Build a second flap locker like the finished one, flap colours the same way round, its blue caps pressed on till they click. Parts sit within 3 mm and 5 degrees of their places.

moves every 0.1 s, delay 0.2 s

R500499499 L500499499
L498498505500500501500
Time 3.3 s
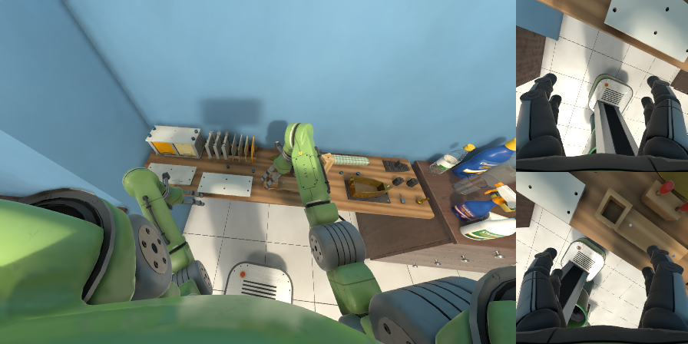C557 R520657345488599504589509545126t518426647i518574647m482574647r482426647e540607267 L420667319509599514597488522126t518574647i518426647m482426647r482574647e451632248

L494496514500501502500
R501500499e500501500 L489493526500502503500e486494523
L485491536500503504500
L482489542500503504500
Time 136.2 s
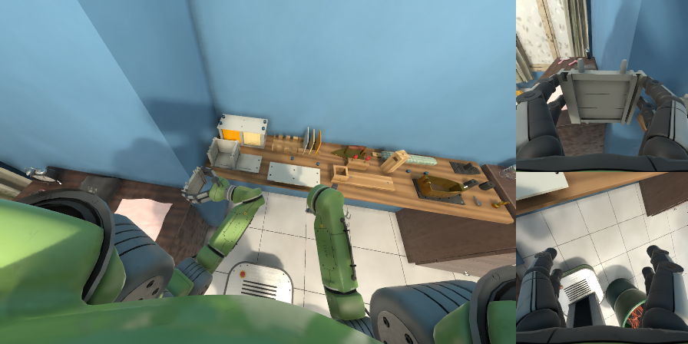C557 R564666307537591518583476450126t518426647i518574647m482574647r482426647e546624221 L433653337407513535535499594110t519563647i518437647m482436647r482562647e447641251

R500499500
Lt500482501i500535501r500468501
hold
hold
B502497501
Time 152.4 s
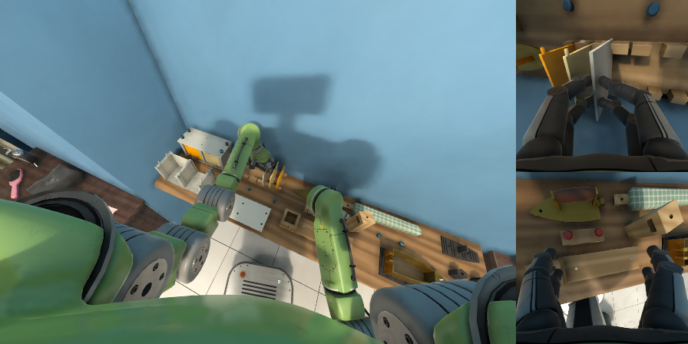C557 R564667307537591518583476450126t518426647i518574647m482574647r482426647e546625220 L508681374532595500415529544000t518502643i518486648m482486647r482501641e464622301

L500499499
L500491499t500498497i500502498m500501499r500498499
L500480499t501497496m500503499r500497499
L500467499i500502498m500504498r500496498
L497458499500499500500t501496497i500505498m500507498r500494498
L489455499500494500500t500495498i500507497m500508497r500493497
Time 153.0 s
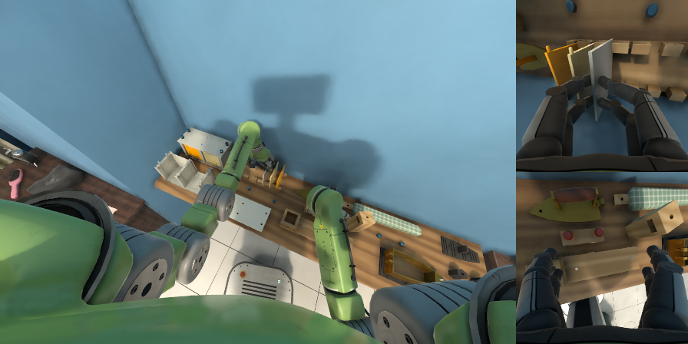C557 R564667307537591518583476450126t518426647i518574647m482574647r482426647e546625220 L507676374532595500415529544000t519501642i518484647m482485647r482501641e464620301

L480458499500489499500t500495499i500509497m500510496r500493497
L472465498500486499500
L466471498499483500500
L464475498499482500500t499500499i500504499m500503499r500499499
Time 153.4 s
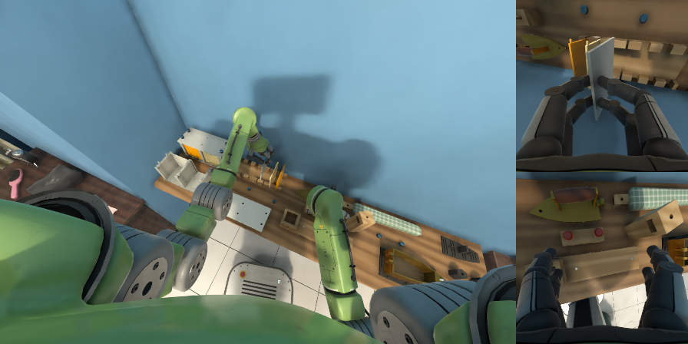C557 R564667307537591518583476450126t518426647i518574647m482574647r482426647e546625220 L502658374532595504411529534000t519499642i518484647m482485647r482500641e460616299

L465476498500482499500i500506500m500505499
L465477498500481499500t499500500i500507499m500506498r500499498
L465478498500481500500i500508498m500509497r500497497
L465481498500482500500t499497501i500509497m500510497r500496497
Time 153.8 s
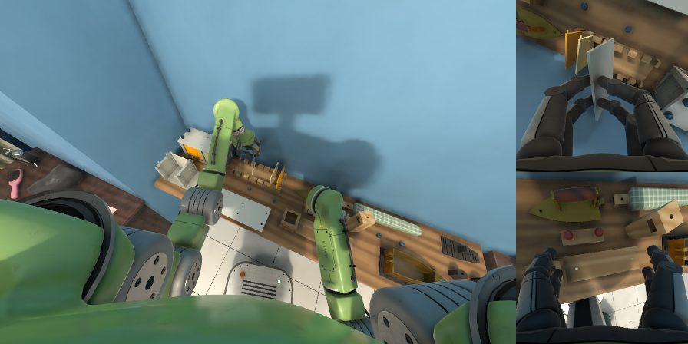C557 R564667307537591518583476450126t518426647i518574647m482574647r482426647e546625220 L487647374531594513405530509000t518501642i518485648m482485647r482501641e454614294

L465484498500482500500t500496500m500509497r500494497
L465488498500481500500
L466491498500482500500
L466494498500482500500e491502494
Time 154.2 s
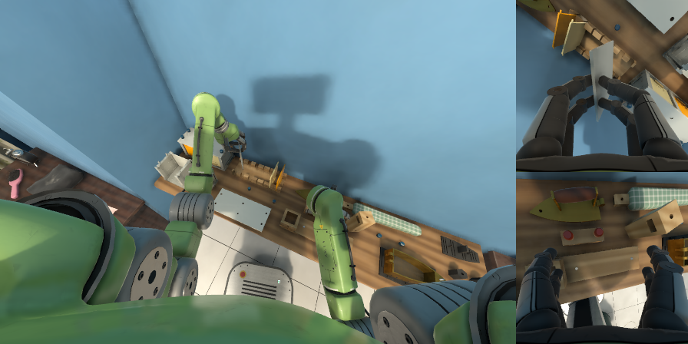C557 R564667307537591518583476450126t518426647i518574647m482574647r482426647e546625220 L471640374527594521406531483000t518501644i518486648m482487647r482501640e450612290

L466497498500481500500e491503494
L466502498500481500500e492504494
Re500499501 L466503498500482500500e492505495
L465507498500482500500
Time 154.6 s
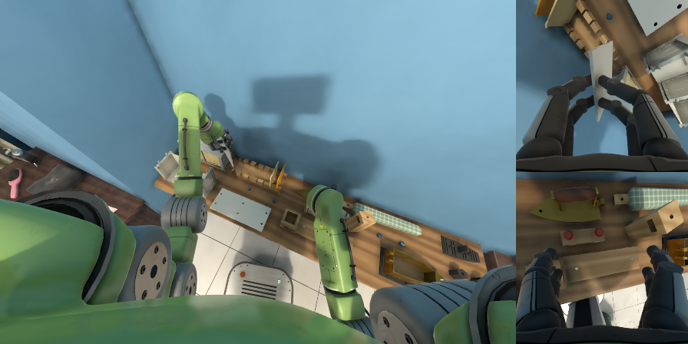C557 R564666307537591518583476450126t518426647i518574647m482574647r482426647e546625220 L456637374521594528415531457000t518501644i518486648m482487647r482501640e446613287

L466509498500481499500
L466512498500482499500
L466513498500482500500
L466512498500481501500
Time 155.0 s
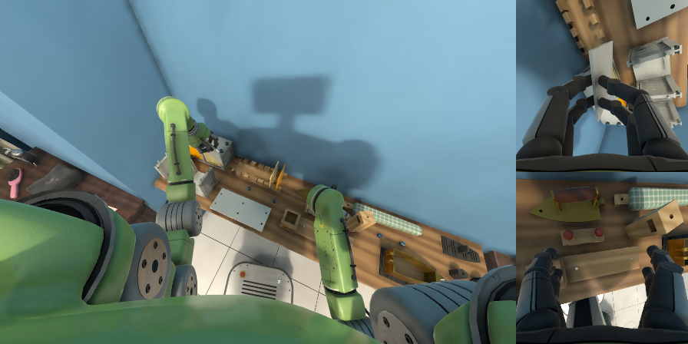C557 R564666307537591518583476450126t518426647i518574647m482574647r482426647e546624220 L441641374514594532431532435000t518501644i518486648m482487647r482501640e443615285

L467512498501482501500
L474510498501486500500
L482506498500490500500
L490502498500494500500
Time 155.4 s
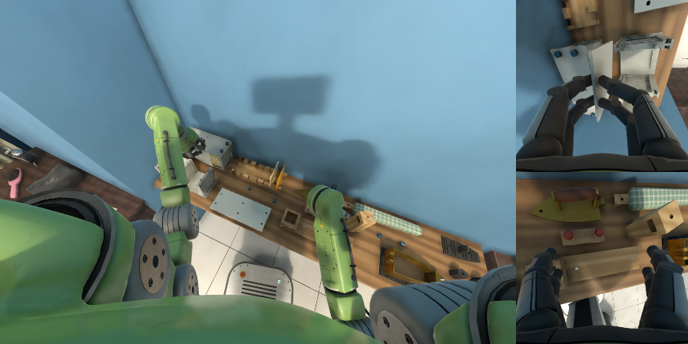C557 R564666307537591518583476450126t518426647i518574647m482574647r482426647e546624220 L426647374505594535450533420000t518501644i518486648m482487647r482501640e440618283

L497500499
hold
hold
hold
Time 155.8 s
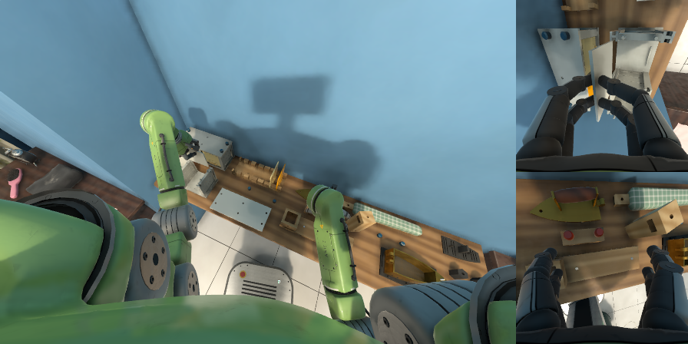C557 R564666307537591518583476450126t518426647i518574647m482574647r482426647e546624220 L422648374503594535456533416000t518501644i518486648m482487647r482501640e440618283

hold
L501499498
hold
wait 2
L498498502496502495500
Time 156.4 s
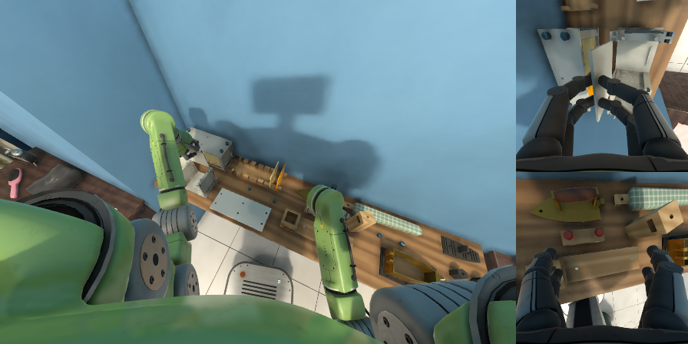C557 R564666307537591518583476450126t518426647i518574647m482574647r482426647e546625220 L422648374503594535456533416000t518501644i518486648m482487647r482501640e440618283

L496498504493504491500
L496501503495503493500
L498504501
L500505499
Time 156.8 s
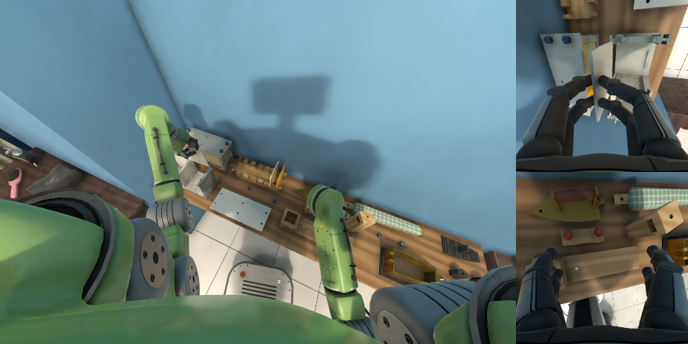C557 R564666307537591518583476450126t518426647i518574647m482574647r482426647e546625220 L422648375512595528456530416000t518501644i518486648m482487647r482501640e437614288

L501505498
L499504498
L497504500
L497505501
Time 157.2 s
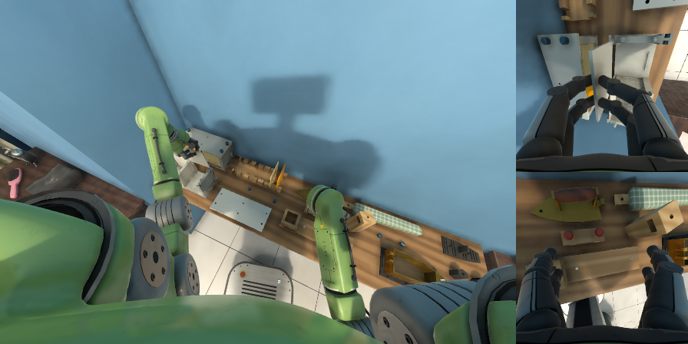C557 R564666307537591518583476450126t518426647i518574647m482574647r482426647e546624220 L421651375512595528456530416000t518501644i518486648m482487647r482501640e437614288

L500507500501500501500
L504510498502500503500
L507514495502500505500
L507519495502500505500
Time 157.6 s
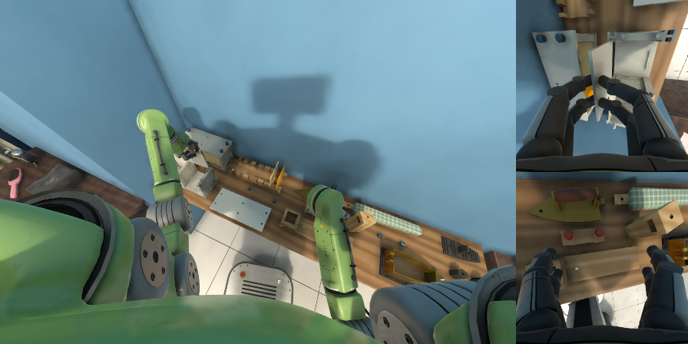C557 R564666307537591518583476450126t518426647i518574647m482574647r482426647e547624220 L421653376511595529455531416000t518501644i518486648m482487647r482501641e436616288

L505523497502500504500
L502526498
L500527499
L500528499
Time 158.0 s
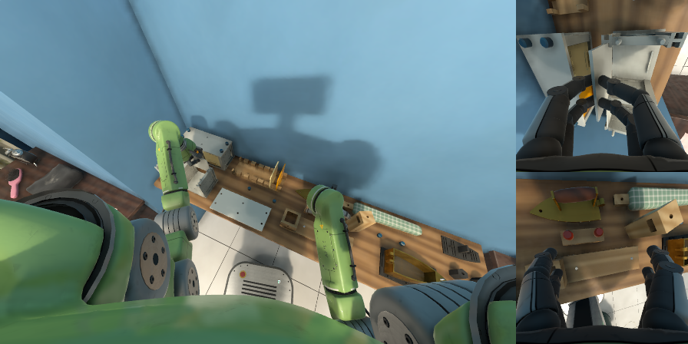C557 R564666307537591518583476450126t518426647i518574647m482574647r482426647e546624220 L423663375505595531453530417000t518501644i518486648m482487647r482501641e439621284

L500528499
L501521499
L501512499
L501507499
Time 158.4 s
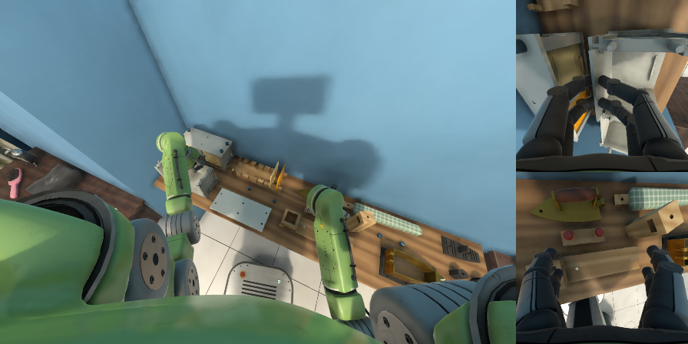C557 R564666307537591518583476450126t518426647i518574647m482574647r482426647e547624220 L423675375505595531453530417000t518501644i518486648m482487647r482501641e440625282

L500505498
L500502499
L500500499
hold
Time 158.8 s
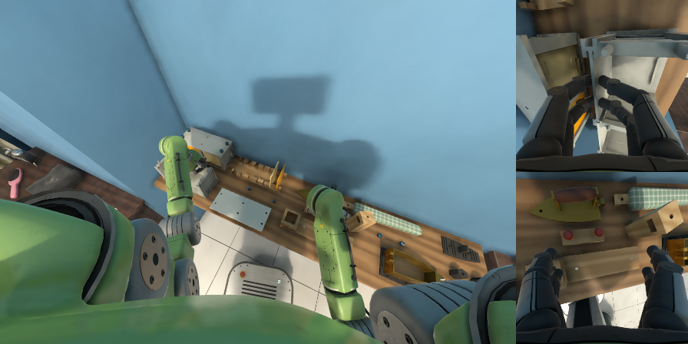C557 R564666307537591518583476450126t518426647i518574647m482574647r482426647e546624220 L423678375505595531453530417000t518501644i518486648m482487647r482501640e440627281

hold
Lt500498499i500501499m500501500r500499500
Lt500501500i500501500m500501500r500499500
Li500499500m500499500r500501500
Lt500502500i500499500m500499499r500502500
Lt500503500i500498499m500498499r500503500
Lt500503500i500498499m500497499r500503500
Lt500513501i500494499m500493500r500512503
Lt500517502i500492499m500491500r500518505
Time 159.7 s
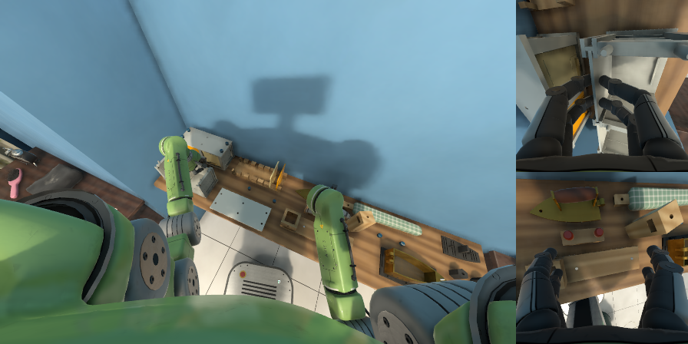C557 R564666307537591518583476450126t518426647i518574647m482574647r482426647e546624220 L423679375505595531453530417005t518504644i518483648m482484647r482504641e440627281

Li500496500m500494500
Lt500508501i500499500m500499500r500509503
hold
hold
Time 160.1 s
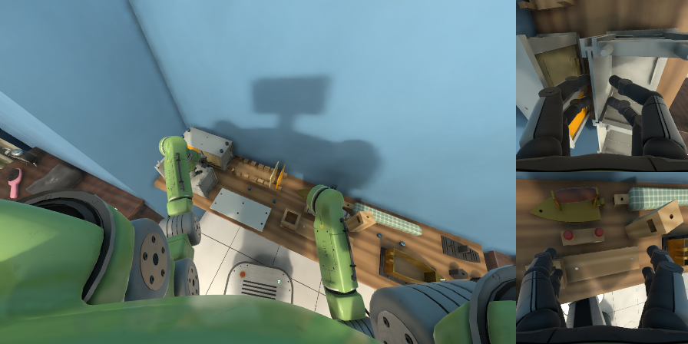C557 R564666307537591518583476450126t518426647i518574647m482574647r482426647e546624220 L423679375505595531453530417027t518520646i518477647m482476647r482520645e440627281

hold
Lr500501500
L500494499
L500485499
L503474499500501500500
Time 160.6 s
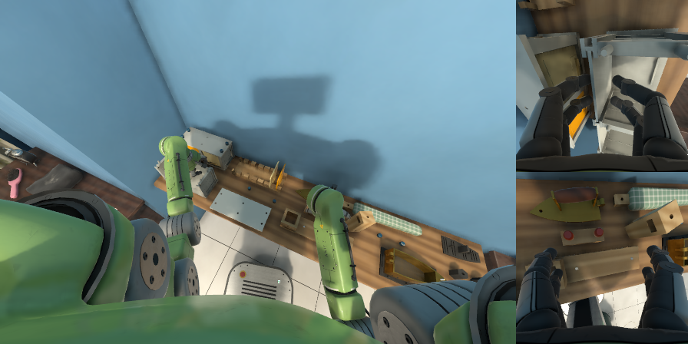C557 R564666307537591518583476450126t518426647i518574647m482574647r482426647e546624220 L423678375505595531453530417029t518522646i518477647m482478647r482522646e440626281

L507463499500503500500
L516465498499508500500
L529477498499514500500
L538488499498517501500
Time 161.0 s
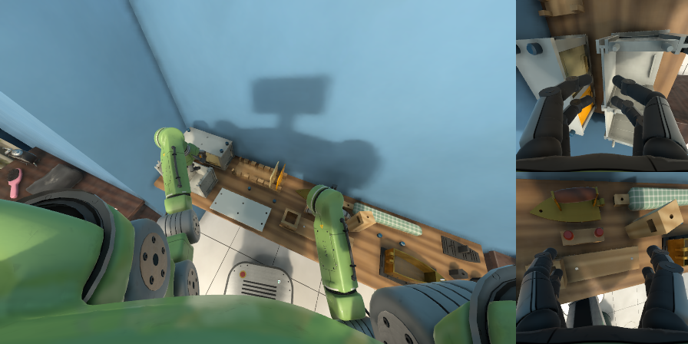C557 R564666307537591518583476450126t518426647i518574647m482574647r482426647e547624220 L426665375507595531449530419029t518522646i518477647m482478647r482522646e441622283

L540492499498519501500
L540494498498519500500
L539494498498519500500
L539495498498519500500
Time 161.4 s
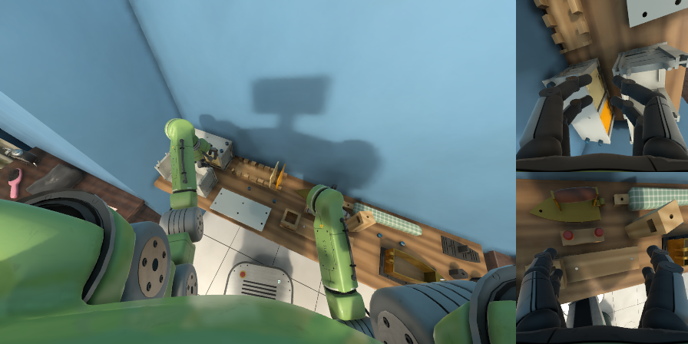C557 R564666307537591518583476450126t518426647i518574647m482574647r482426647e546624220 L441661374512596526431527433029t518522646i518477647m482478647r482522646e443621284

L539496498498519500500
L539498498498519500500
L540499499499519500500
L540501499499518500500
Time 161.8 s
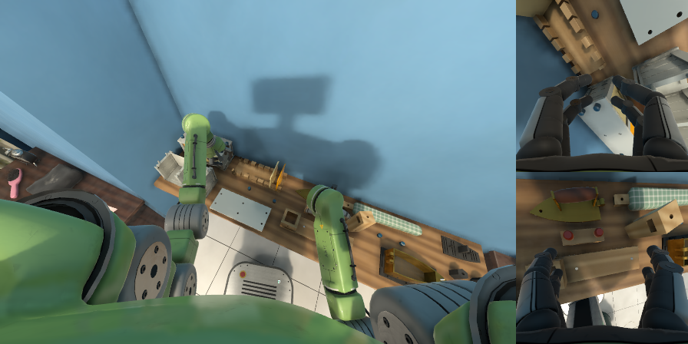C557 R564666307537591518583476450126t518426647i518574647m482574647r482426647e546624220 L460660373519597518413525458029t518522646i518477647m482478647r482522646e448618287

L540503498498518500500
L539504498498519500500
L539505499498519500500
L539507498498518500500
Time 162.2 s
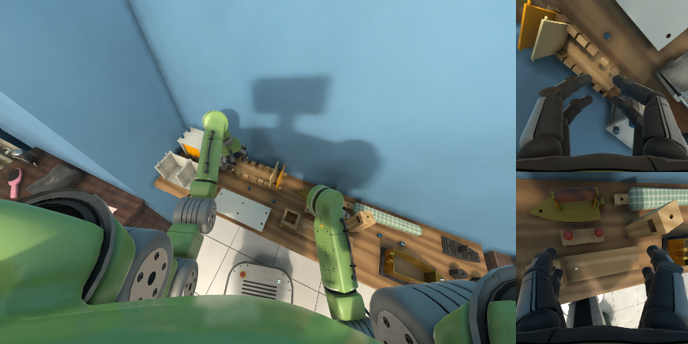C557 R564666307537591518583476450126t518426647i518574647m482574647r482426647e546624220 L478661372522597510404523483029t518522646i518477647m482478647r482522646e454617291

L539508498499518500500
L539510498499519500500
L539511498499519500500
L539510499499518500500
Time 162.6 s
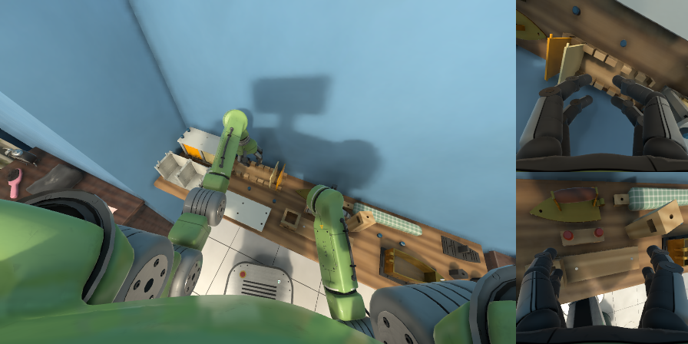C557 R564666307537591518583476450126t518426647i518574647m482574647r482426647e546624220 L495665371522597501403522510029t518522646i518477647m482478647r482522646e460615297

L539510499498518500500
L535509498499516500500
L527507498499513500500
L516504499500508500500
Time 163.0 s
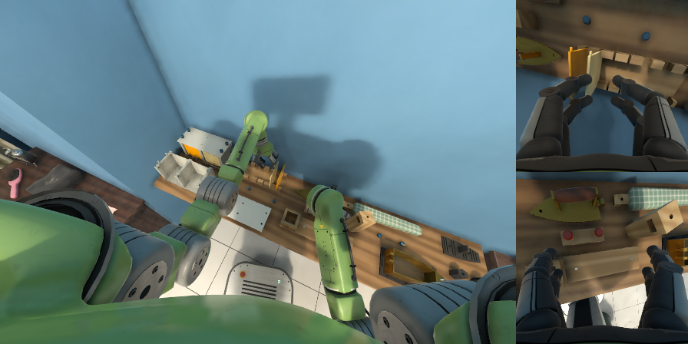C557 R564666307537591518583476450126t518426647i518574647m482574647r482426647e546624220 L511670371521598492409522535029t518522646i518477647m482478647r482523646e469612304

L506500499
hold
L499499499500500499500
hold
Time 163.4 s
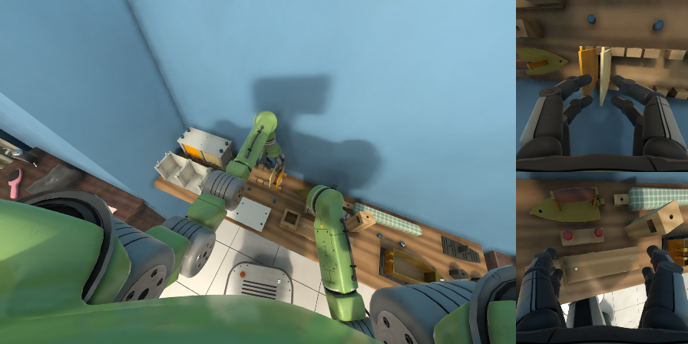C557 R564666307537591518583476450126t518426647i518574647m482574647r482426647e546624220 L516671370520598491412522541029t518522646i518477647m482478647r482523646e471610306

hold
hold
L499499499
L498499499
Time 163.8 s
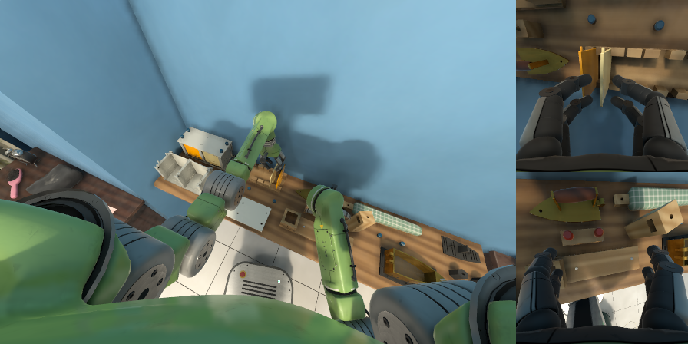C557 R564666307537591518583476450126t518426647i518574647m482574647r482426647e546624220 L516671370520597490412523541029t518522646i518477647m482478647r482523646e472610306

hold
hold
hold
Lt500491501r500495501
hold
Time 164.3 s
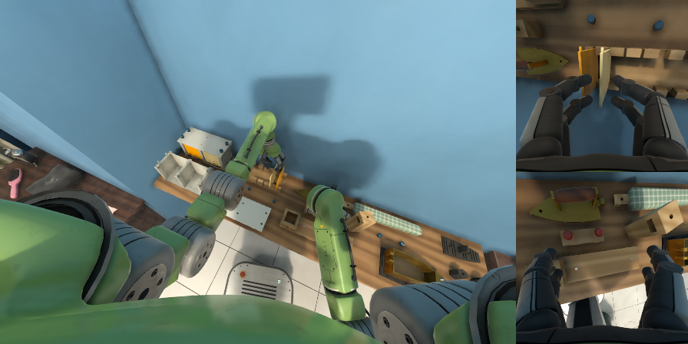C557 R564666307537591518583476450126t518426647i518574647m482574647r482426647e546624220 L515671371521597490412523541029t518522646i518477647m482478647r482523646e471611306

Lt500490499r500494500
Lt500489498r500493499
Lt500491498r500492499
Lr500493499
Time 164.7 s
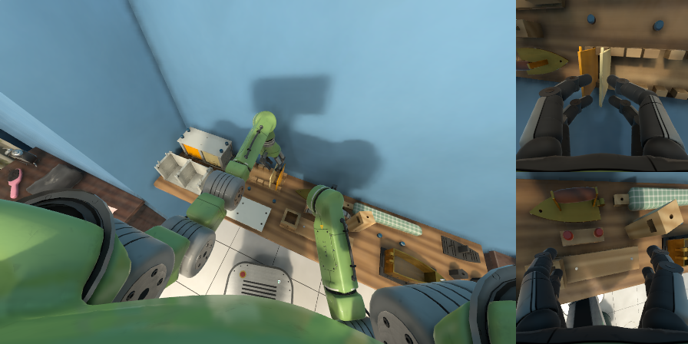C557 R564666307537591518583476450126t518426647i518574647m482574647r482426647e546624220 L515671371520597490412523541018t518512647i518477647m482478647r482517647e471611306

Lr500493498
Lr500493498
hold
hold
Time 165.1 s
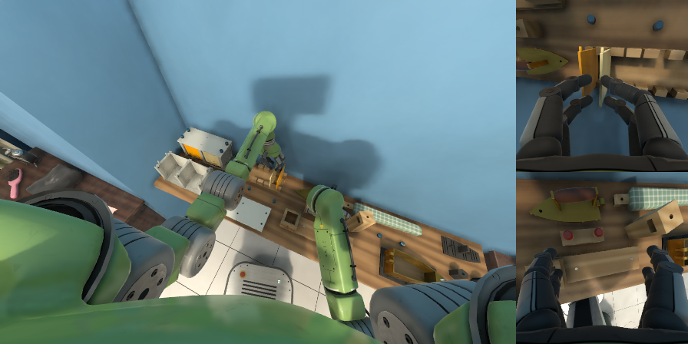C557 R564666307537591518583476450126t518426647i518574647m482574647r482426647e546624220 L515671371520597490412523541011t518504645i518477647m482478647r482509645e471611306

L500508500
L500517500
L499521499
L499519499
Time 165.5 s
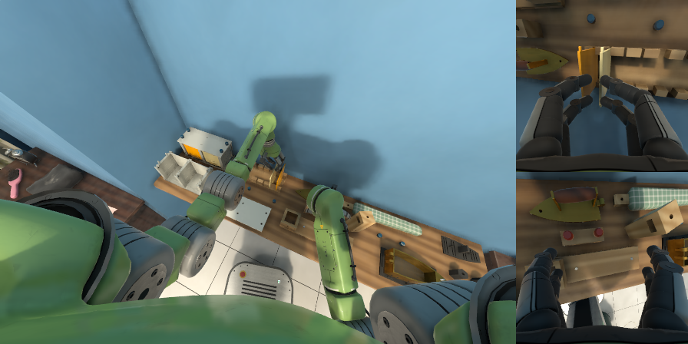C557 R564666307537591518583476450126t518426647i518574647m482574647r482426647e546624220 L515674371520597490412523541011t518504645i518477647m482478647r482505644e472612306

L499512499
hold
hold
hold
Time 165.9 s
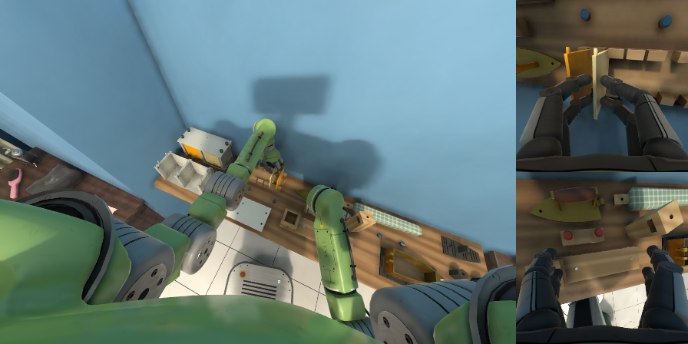C557 R564666307537591518583476450126t518426647i518574647m482574647r482426647e546624220 L515680371520597490412523541011t518504645i518477647m482478647r482505644e472613306

Le501504502
hold
hold
Lt500496498i500506500m500505501r500496498
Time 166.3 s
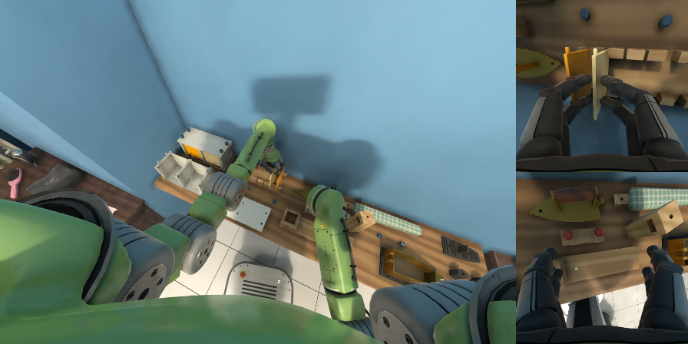C557 R564666307537591518583476450126t518426647i518574647m482574647r482426647e546624220 L515680371520597490412523541011t518504645i518477647m482478647r482505644e472614306

hold
Li500506500m500506500r500497498
Li500506499m500506499
Lt501499499i500507499m500505499
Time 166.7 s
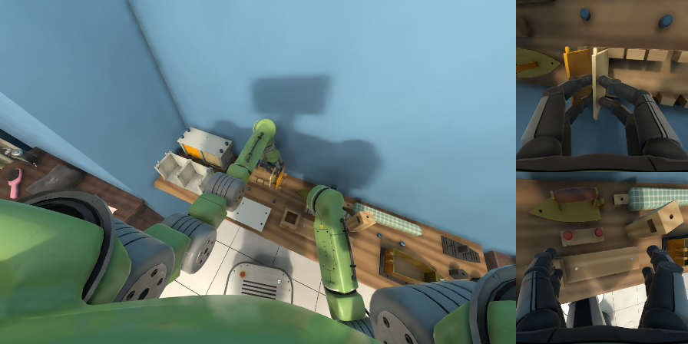C557 R564666307537591518583476450126t518426647i518574647m482574647r482426647e546624220 L515680371520597490412523541003t518501644i518482647m482482648r482501642e472614306

Li500508499m500508499r500499499
Lt501499499i500508498m500508498r500498498
Li500509497m500509497r500496497
Li500509496m500509496r500494496
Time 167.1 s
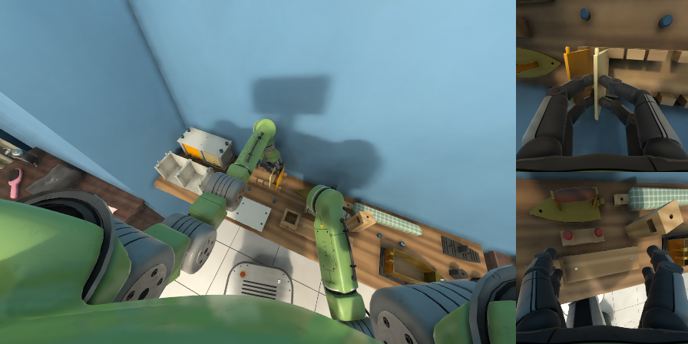C557 R564666307537591518583476450126t518426647i518574647m482574647r482426647e546624220 L515680371520597490412523541001t519502644i518485648m482485648r482503643e472614306

Lt499496498r500492496
hold
hold
L499490499
L499479499
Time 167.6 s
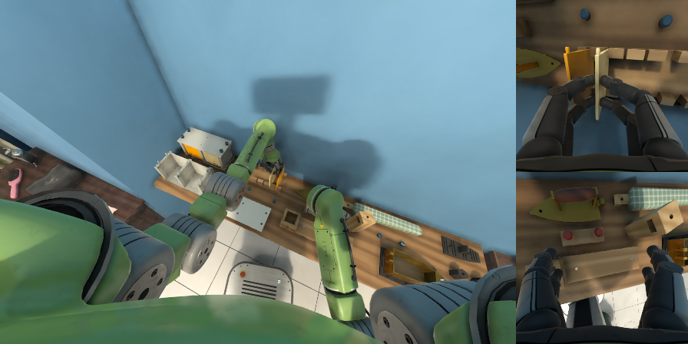C557 R564666307537591518583476450126t518426647i518574647m482574647r482426647e546624220 L515680371520597490412523541001t518503644i518487647m482486647r482503642e472614306

L500466499
L499458498e501488501
L497454499500502500500e501486504
L492456498499504500500
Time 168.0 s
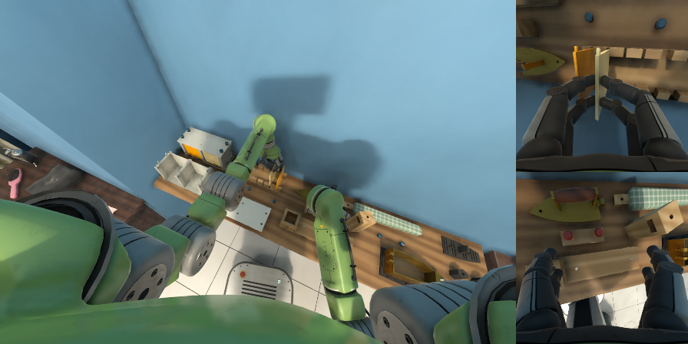C557 R564666307537591518583476450126t518426647i518574647m482574647r482426647e546624220 L515670371521597491412523541001t518503644i518487647m482486647r482502642e471610305

L479464497499509501500
L466476494500515501500
L459485493500518500500
L457491493499519500500
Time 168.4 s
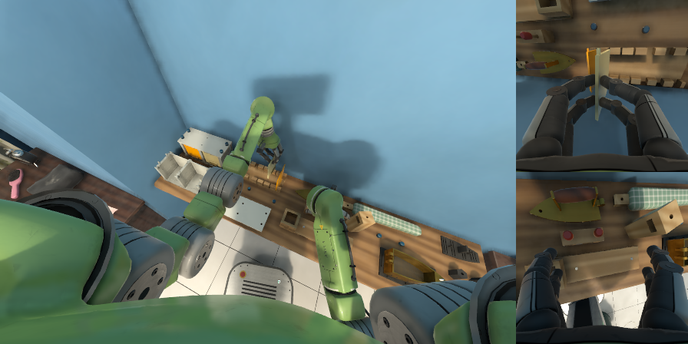C557 R564667307537591518583476450126t518426647i518574647m482574647r482426647e546625220 L509654370519598489416522550001t518503644i518487647m482486647r482502642e468606306

Re500501501 L457494493499519500500e484491497
L457495493499519500500
L458494492500519501500
L458494492500519501500
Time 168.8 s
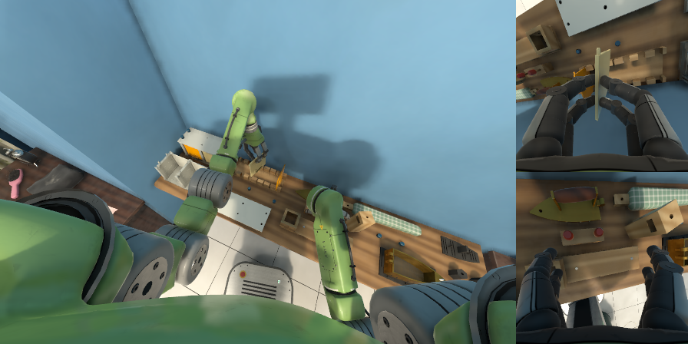C557 R564668307537591518583476450126t518426647i518574647m482574647r482426647e546626220 L491651367516597484433522571001t518503644i518487647m482486647r482502642e461604304

L458494493500519501500
L458494493500519501500
L458494492499519500500
L458494492499519500500
